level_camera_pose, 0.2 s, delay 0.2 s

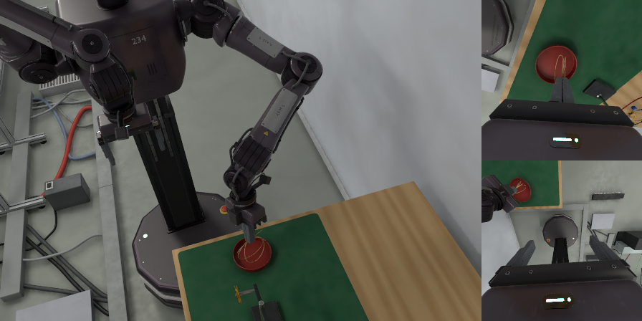R -327 787 761, 0 100 0, -95 0 -32, 110. L -84 1091 701, 3 96 -26, 68 -22 -70, 0. Camera 1985, -7 74 67, 100 10 0
R418697440500600500405500468110 L479773425503596474568478430000

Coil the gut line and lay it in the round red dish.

L474781429488597478569493428000
